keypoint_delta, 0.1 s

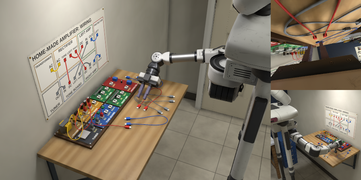R 9 911 1179, -41 57 -71, 86 -1 -50, 25. Base. Camera 959, -2 59 81, 100 3 0

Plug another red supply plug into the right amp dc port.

R491516482499500501499500501
